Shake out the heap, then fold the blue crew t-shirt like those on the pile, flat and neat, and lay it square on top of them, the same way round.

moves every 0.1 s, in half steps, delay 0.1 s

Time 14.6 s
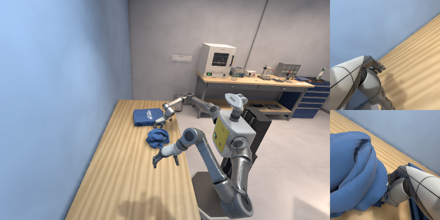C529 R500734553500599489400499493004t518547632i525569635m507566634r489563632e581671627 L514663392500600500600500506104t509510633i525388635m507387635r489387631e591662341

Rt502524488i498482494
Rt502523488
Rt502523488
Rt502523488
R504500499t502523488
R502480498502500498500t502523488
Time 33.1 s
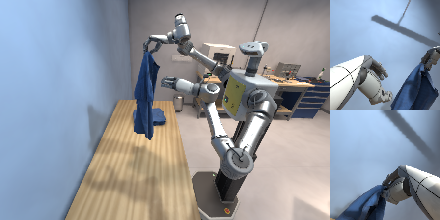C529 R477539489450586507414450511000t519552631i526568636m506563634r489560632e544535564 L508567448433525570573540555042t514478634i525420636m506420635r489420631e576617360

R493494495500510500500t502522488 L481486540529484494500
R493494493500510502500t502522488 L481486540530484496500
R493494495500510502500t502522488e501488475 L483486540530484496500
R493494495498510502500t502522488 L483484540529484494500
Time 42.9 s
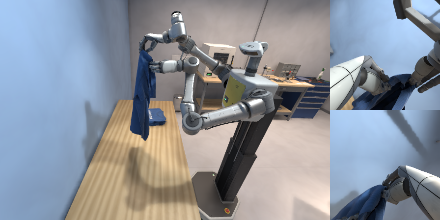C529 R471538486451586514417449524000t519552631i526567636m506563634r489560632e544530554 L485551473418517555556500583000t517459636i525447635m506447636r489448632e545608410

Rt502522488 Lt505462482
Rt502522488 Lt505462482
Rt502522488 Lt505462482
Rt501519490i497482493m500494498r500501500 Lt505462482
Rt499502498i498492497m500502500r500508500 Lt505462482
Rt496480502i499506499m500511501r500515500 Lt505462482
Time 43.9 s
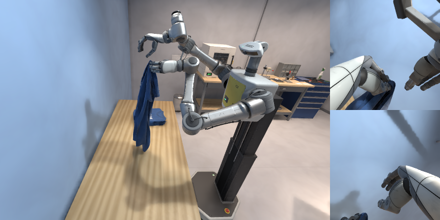C529 R471538486452586514417450524042t514521634i525579636m507579635r489578631e544530554 L484551473418518555556500583000t517459636i525447635m506447636r489448632e545608410

Rt500501500 Lt505462482
Rt500502500i500499500m500499500 Lt505462482
Lt505462482
Lt505462482
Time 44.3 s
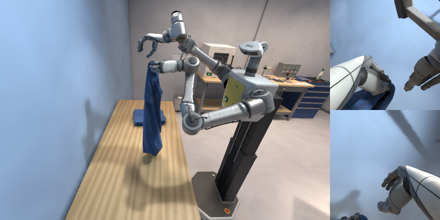C529 R471538486452587514417450524040t514522634i525579635m507579635r489579631e544530554 L485551473418518555556500583000t517459636i525447635m506447636r489448632e545608410

Lt505462482
Lt505462482
R503496505498498500500 Lt505462482
R509484523494486501500 Lt505462482
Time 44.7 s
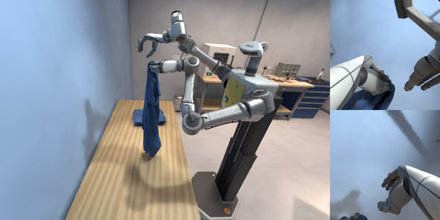C529 R471538487452587513417450524040t514522634i525579635m507578635r489579631e544530554 L485551473418518555556500583000t517459636i525447635m506447636r489448632e545608410

R515474544488474502500 Lt505462482
R517468558486468503500 Lt505462482
R518466562484468503500 Lt505462482
R518466560486468501500 Lt505462482
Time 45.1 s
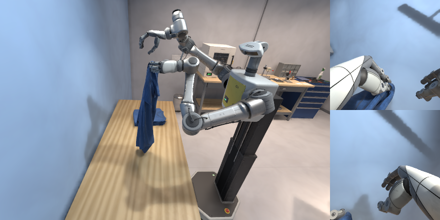C529 R474532496449586496414450511040t514522634i525579635m507578635r489579631e547533573 L485551473418518555556500583000t517459636i525447635m506447636r489448632e545608410

R519472553484472501500 L502496498498502500500t505462482
R521490543478488500500 L502490491492512502500t505462482
R523510534471506500500 L504484487486520501500t505462482e505488454
R525522532469516498500 L503482485482524502500t505462482
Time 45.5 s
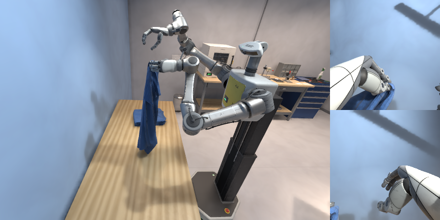C529 R477530505450584480414450508040t514522634i525579635m507578635r489579631e551537585 L484550474421520559560504580000t517459636i525447635m506447636r489448632e545608408

R527524531471518498500 L503482483482524502500t505462482
R527524533471518498500 L504482487480524502500t505462482
R527522535469516498500 L504480489480524502500t505462482
R525524536469516496500 L504480491480526502500t505463482
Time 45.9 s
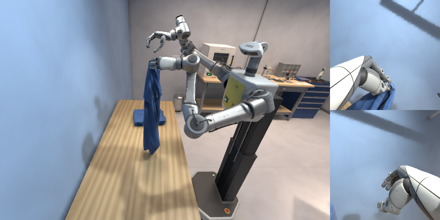C529 R482535512447578467416456532040t514522634i525579635m507578635r489579631e555544596 L485547471433529568574516565000t517459636i525447635m506447636r489448632e547603396

R525524536471518496500 L504482491482526502500t505463482
R525524534471518498500e512530530 L504482489482524502500t505463482
R527524531471518498500e512532530 L502482487482524502500t505463482
R525524534471516498500 L502482487480524502500t505463482
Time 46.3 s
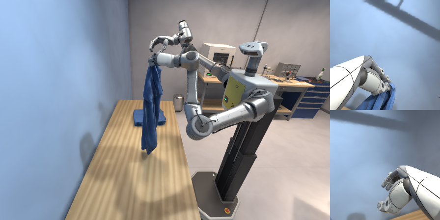C529 R486540519443570457421467551040t514522634i525579635m507578635r489579631e559549604 L485544470446539575584524549000t517459635i525447635m506447636r489448632e549598388

R525524534471516498500 L502480489480524502500t505463482
R527524533471518498500 L502480491480524502500t505463482e511462463
R527526533471518496500 L502480491482526502500t505463482
R527524531471518496500 L502480489482526502500t505463482
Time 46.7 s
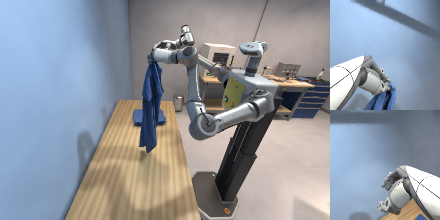C529 R491545526438561450428481566040t514522634i525579635m507578635r489579631e563554610 L485542469459549577591531529000t517459635i525447635m506447636r489448632e551591381

R525524532471518498500 L502480489482524502500t505463482
R527526531469516498500 L502482489480524502500t505463482
R526530529471512500500 L502480491482522502500t505463482
R523546514475500507500 L505482495490514500500t505463482
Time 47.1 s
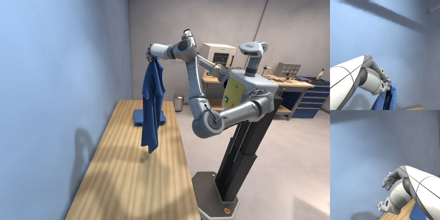C529 R496551533433550445436498576040t514522634i525579635m507578635r489579631e569558617 L485539467471559575594534509000t517459635i525447635m506447636r489448632e553583377

R522564496476490515500 L505484497t505463482
R522574486479482516500 L504490499500500500500t505463482
R523576483479480518500 L502488498t505463482
R523576483479480518500 L502488498t505463482
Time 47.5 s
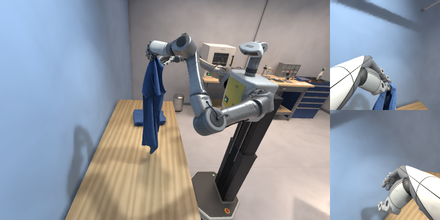C529 R499565530435533432428502570040t514522634i525578635m507578635r489579631e578569625 L486537467473561575594534506000t517459635i525447635m506447636r489448632e552581377

R523576483477480519500 L504488497t505463482
R523574483477480519500 L505488497t505463482
R523574483479482518500 L504488497t505463482
R521574482479482518500e528614507 L504488499t505463482
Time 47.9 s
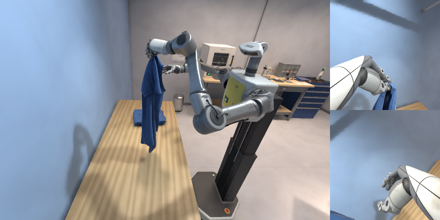C529 R504580527442512419419502559040t514522634i525578635m507578635r489579631e587583630 L486534467473560575594534506000t517459635i525447635m506447636r489448632e552579377

R519568484481482518500e535660493 L504490499t505463482
R513544491486490511500e529632490 L504492497t505463482
Lt505463482
Lt505463482
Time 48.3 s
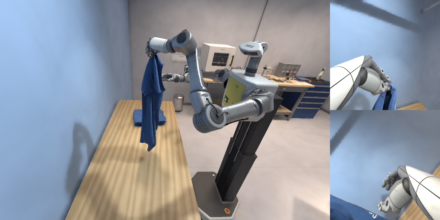C529 R506589525448500414414500552040t514522634i525578635m507578635r489579631e592605630 L486533467473561575594534506000t517459635i525447635m506447636r489448632e552578377

R504498497 Lt505463482
R504498497 Lt505463482
Lt505463482
R502498498 Lt505463482
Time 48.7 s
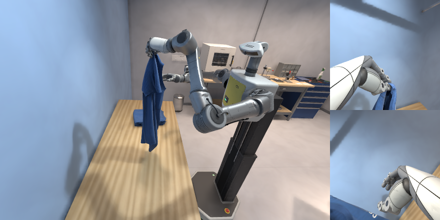C529 R506589525448500415415500552040t514522634i525578635m507578635r489579631e592605630 L486533467473560575594534506000t517459635i525447635m506447636r489448632e552578377

L504498497t505463482
R504498497 Lt505463482
Lt505463482
Lt505463482
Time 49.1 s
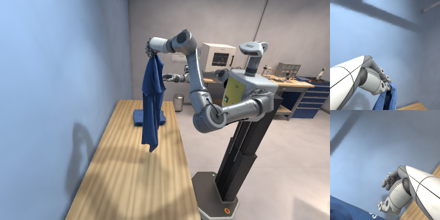C529 R506589524448500415415500552040t514522634i525578635m507578635r489579631e592605629 L486533467473560575594534506000t517459635i525447635m506447636r489448632e552578377

Lt505463482
Lt505463482
Lt505463482
Lt505463482
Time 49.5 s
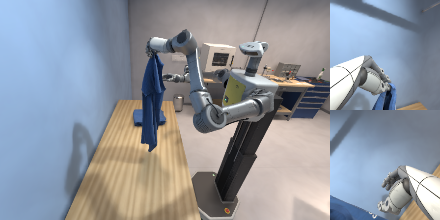C529 R506589524448500415415500552040t514522634i525578635m507578635r489579631e592605629 L486533467473560575594534506000t517459635i525447635m506447636r489448632e552578377

Lt505463482
Lt505463482
Lt505463482
Lt505463482
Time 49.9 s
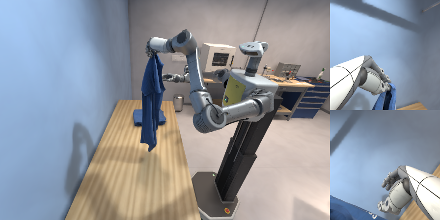C529 R506589524448500415415500552040t514522634i525578635m507578635r489579631e592605629 L486533467473560575594534506000t517459635i525447635m506447636r489448632e552578377

Lt505463482
Lt505463482
Lt505463482
Lt505463482
Lt505463482
Lt505463482
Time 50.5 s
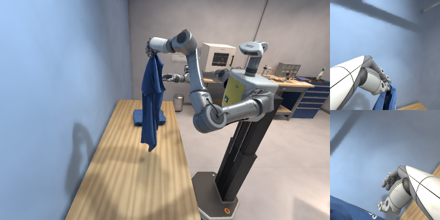C529 R506589524448500415415500552040t514522634i525578635m507578635r489579631e592605629 L486533467473560575594534506000t517459635i525447635m506447636r489448632e552578377

Lt505463482
Lt505463482
Lt505463482
Lt505463482
Lt505463482
Lt505463482
Lt505463482
Lt505463482
Lt505463482
Lt505463482
Lt505463482
Lt505463482
R501498494502502500500 L498496498500496500500t505463482
R495498487507504496500e473506485 L486496503500486500500t505463482
R490498482511508494500e457502476 L477494507500478500500t505463482
R488498480513508491500e452498475 L471494508500476500500t505463482
R488498478512508489500 L471494508500476502500t505463482
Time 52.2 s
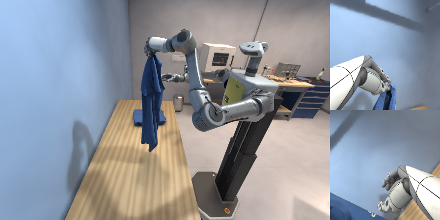C529 R504589522445506417417500555040t514522634i525578635m507578635r489579631e585605626 L481533468465561572593534516000t517459635i525447635m506447636r489448632e550576381

R489498478512508489500 L473496509500476502500t505463482
R489498478513510491500 L473494507500476500500t505463482
R489498478513510491500 L473494507500476500500t505463482
R489498478512508489500 L473494507500474502500t505463482
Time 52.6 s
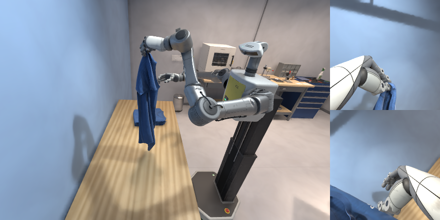C529 R501590518440517421420501561040t514522634i525578635m507578635r489579631e575604620 L474532469454561565589534531000t517459635i525447635m506447636r489448632e547573388

R489498478512508489500 L473494507500474502500t505463482
R489498478513510491500 L471494510500476500500t505463483
R489498478513510491500 L471494510500476500500t505463483
R488498478513508491500 L473494507500476502500t505463482
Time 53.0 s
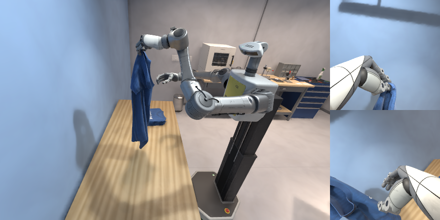C529 R498591514437527427425501566040t514522634i525578635m507578635r489579631e565602613 L467531471443561556582534546000t517459636i525447635m506447636r489448632e544570396

R488498478512508489500 L473494507500474502500t505463482
R492498481511508492500 L479494506500478500500t505463482
R498498488 L491494504t505463483
Lt505463483
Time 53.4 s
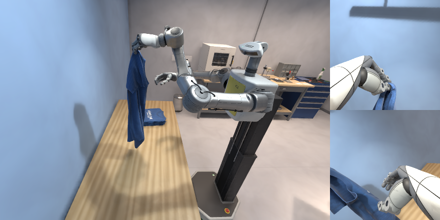C529 R495591511435536433428500570040t514522634i525578635m507578635r489579631e559600607 L461531473435561547574534558000t517459635i525447635m506448636r489448632e542568403

L505498497500500502500t505463483
Lt505463482
Lt505463482
Lt505463483
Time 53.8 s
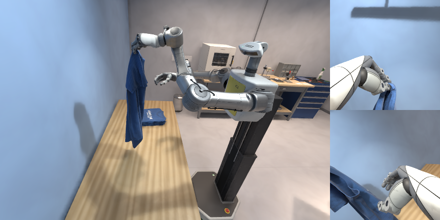C529 R495591511435537434428500570040t514522634i525578635m507578635r489579631e558600606 L461531473435560546573535559000t517459636i525447635m506448636r489448632e542567403

Lt505463483
Lt505463483
Lt505463482
Lt505463482
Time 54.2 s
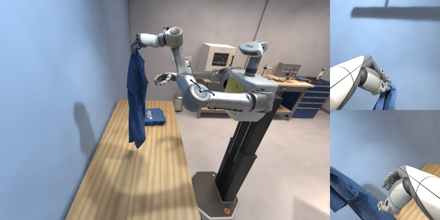C529 R495591511435537434428500570040t514522634i525578635m507578635r489579631e558600606 L460531473435560546573534559000t517459636i525447635m506448636r489448632e542568403

L505496497t505463483
Lt505463483
Lt505463482
Lt505463482
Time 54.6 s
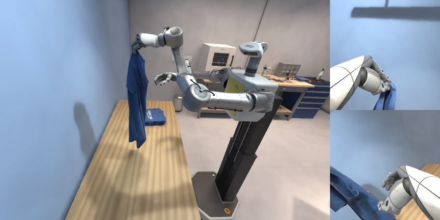C529 R495591511435537434428500570040t514522634i525578635m507578635r489579631e558600606 L460531473435560546573534559000t517459636i525447635m506448636r489448632e542567403

Lt505463483
Lt505463483
Lt505463482
Lt505463482
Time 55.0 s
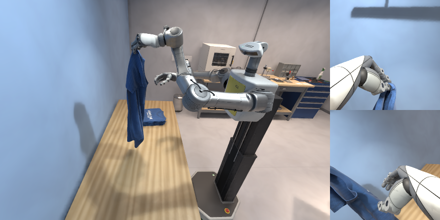C529 R495591511435537434428500570040t514522634i525578635m507578635r489579631e558600606 L460531473435560546573534559000t517459636i525447635m506448636r489448632e542567403

Lt505463483
Lt505463483
Lt505463482
Lt505463482
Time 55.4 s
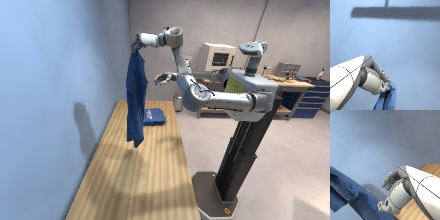C529 R495591511435537434428500570040t514522634i525578635m507578635r489579631e558600606 L460531473435560546573534559000t517459636i525447635m506448636r489448632e542567403

Lt505463483
Lt505463483
Lt505463482
Lt505463482
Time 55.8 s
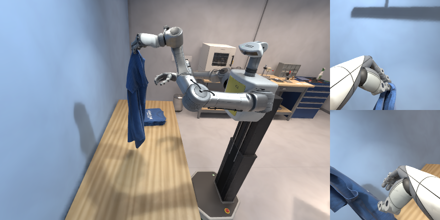C529 R495591511435537434428500570040t514522634i525578635m507578635r489579631e558600606 L460531473435560546573534559000t517459636i525447635m506448636r489448632e542567403

Lt505463483
Lt505463483
Lt505463482
Lt505463482
Lt505463483
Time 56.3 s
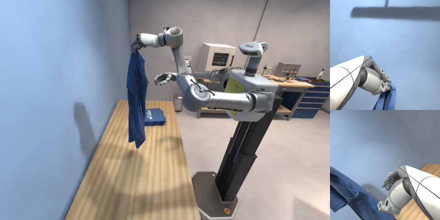C529 R495591511435537434428500570040t514522634i525578635m507578635r489579631e558600606 L460531473435560546573534559000t517459636i525447635m506448636r489448632e542567403

Lt505463483
Lt505463482
Lt505463482
Lt505463483
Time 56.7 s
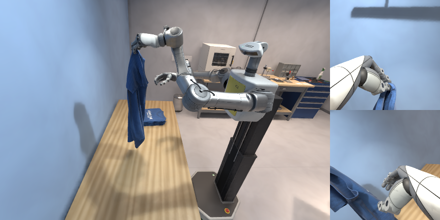C529 R495591511435537434428500570040t514522634i525578635m507578635r489579631e558600606 L460531473435560546573534559000t517459636i525447635m506448636r489448632e542567403

Lt505463483
Lt505463482
Lt505463482
R499506486500502500500 Lt505463483
R491522465500508500500 Lt505463483
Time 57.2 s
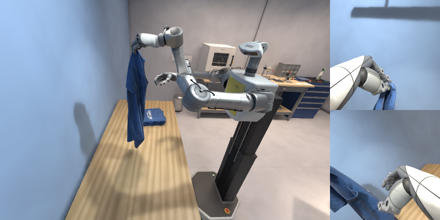C529 R495592510435537434429500570040t514522634i525578635m507578635r489579631e558600605 L461531473435560546573535559000t517459636i525447635m506448636r489448632e542567403

R486534450498510502500 Lt505463482
R483538442498512502500e455486446 Lt505463482
R483540442498512502500e446410452 Lt505463483
R485536446500512502500e442368442 Lt505463483
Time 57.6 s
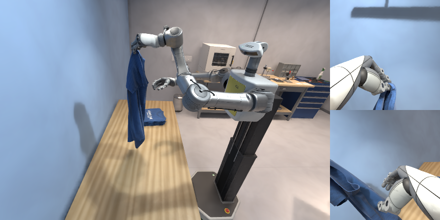C529 R490600499429535439435500576040t514522634i525578635m507578635r489579631e548596594 L460531473435560546573534559000t517459636i525447635m506448636r489448632e542567403

R486536450500512500500e447380429 Lt505463483
R484534450500514500500e453412418 Lt505463482e502494498
R489526463500510500500e466450433 Lt505463482
R497510482e486478468 Lt505463483
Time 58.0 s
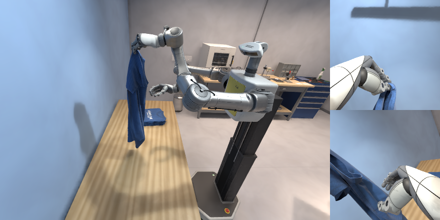C529 R486607490423533445441499581040t514522634i525578635m507578635r489579631e539577580 L460531472435560546573534559000t517459636i525447635m506448636r489448632e542566403

Lt505463483
Lt505463482
Lt505463482
Lt505463483
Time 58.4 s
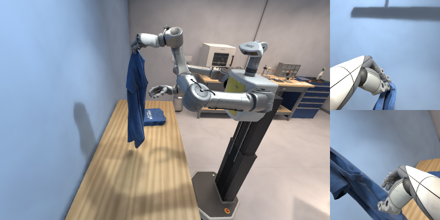C529 R486607490424533445441500581040t514522634i525578635m507578635r489579631e539576579 L461531473435560546573534559000t517459636i525447635m506448636r489448632e542566403

Lt505463483
Lt505463482
Lt505463482
Lt505463483
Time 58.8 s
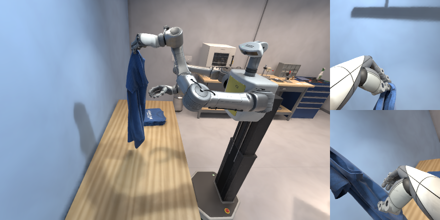C529 R486607490424534445441500581040t514522634i525578635m507578635r489579631e539576579 L460531472435560546573534559000t517459636i525447635m506448636r489448632e542566403

Lt505463483
Lt505463482
Lt505463482
Lt505463483
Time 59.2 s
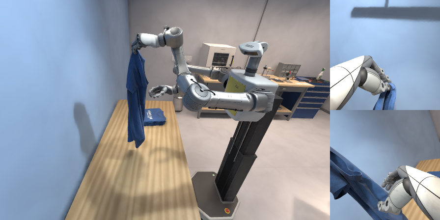C529 R486607490424534445441500581040t514522634i525578635m507578635r489579631e539576579 L460531473435560546573534559000t517459636i525447635m506448636r489448632e542566403

Lt505463483
Lt505463482
Lt505463482
Lt505463483
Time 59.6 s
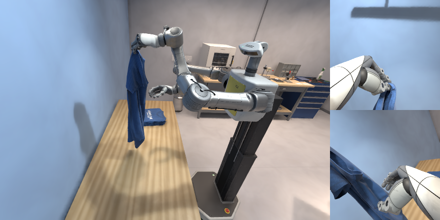C529 R486607490424534445441500581040t514522634i525578635m507578635r489579631e539576579 L460531473435560546573534559000t517459636i525447635m506448636r489448632e542566403

Lt505463483
Lt505463482
Lt505463482
Lt505463483
Lt505463483
Lt505463482
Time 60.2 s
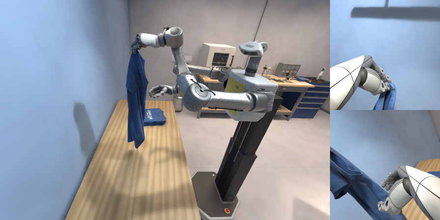C529 R486607490424534445441500581040t514522634i525578635m507578635r489579631e539576579 L460531473435560546573534559000t517459636i525447635m506448636r489448632e542566403

Lt505463482
R499500494 Lt505463483
R487506484502500498500e491486477 Lt505463483
R477510476e490470469 Lt505463482
R472508471502500498500e489464463 Lt505463482
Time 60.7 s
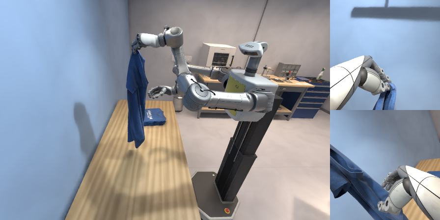C529 R484608488424535445441500581040t514522634i525578635m507578635r489579631e538575577 L461531473435560546573535559000t517459636i525447635m506448636r489448632e542567403

R472508471504500497500e488478460 Lt505463483
R474506472e489492463 Lt505463483
R477510474502500498500 Lt505463482
R476504480 Lt505463482
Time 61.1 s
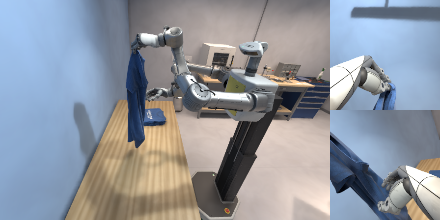C529 R478611482424536446441499581040t514522634i525578635m507578635r489579631e536570570 L460531472435560546573534559000t517459636i525447635m506448636r489448632e542566403

R476502482 Lt505463483
R478500482 Lt505463483
R478500482 Lt505463482
R478500482 Lt505463482
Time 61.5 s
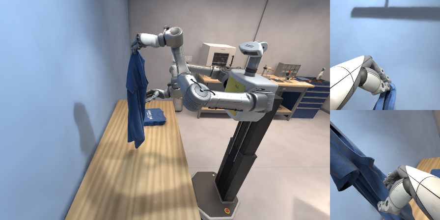C529 R471612478425537446442500581040t514522634i525578635m507578635r489579631e534572565 L460531473435560546573534559000t517459636i525447635m506448636r489448632e542566403

R483502485 Lt505463483
R492500491 Lt505463483
Lt505463482
Lt505463482
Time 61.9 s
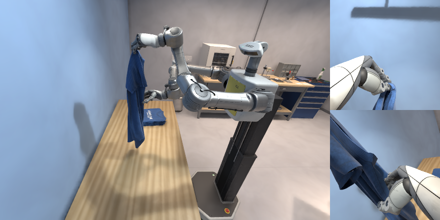C529 R469612475425537446441500581040t514522634i525578635m507578635r489579631e534572562 L460531472435560546573534559000t517459636i525447635m506448636r489448632e542566403

Lt505463483
Lt505463483
Lt505463482
Lt505463482
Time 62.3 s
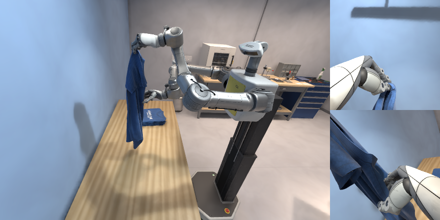C529 R469612476425537446441500581040t514522634i525578635m507578635r489579631e534572562 L460531472435560546573534559000t517459636i525447635m506448636r489448632e542566403

Lt505463483
R504498501 Lt505463483
Lt505463482
Lt505463482
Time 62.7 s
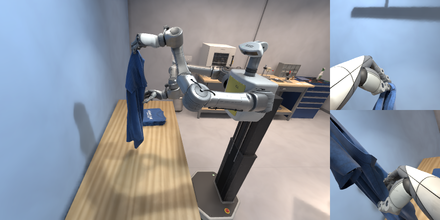C529 R469612476425537446441500581040t514522634i525578635m507578635r489579631e534572563 L460531472435560546573534559000t517459636i525447635m506448636r489448632e542566403

Lt505463483
Lt505463483
Lt505463482
Lt505463482
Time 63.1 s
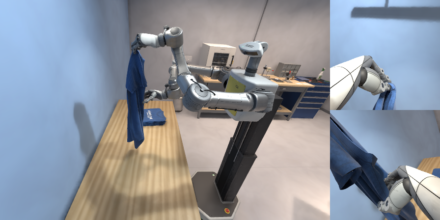C529 R469612476425537446442500581040t514522634i525578635m507578635r489579631e534572563 L460531472435560546573534559000t517459636i525447635m506448636r489448632e542566403

Lt505463483
Lt505463483
Lt505463482
Lt505463482
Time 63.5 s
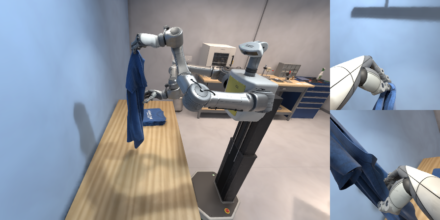C529 R469612476425537446442500581040t514522634i525578635m507578635r489579631e534572563 L460531472435560546573534559000t517459636i525447635m506448636r489448632e542566403

Lt505463483
Lt505463483
Lt505463482
Lt505463482
Lt505463483
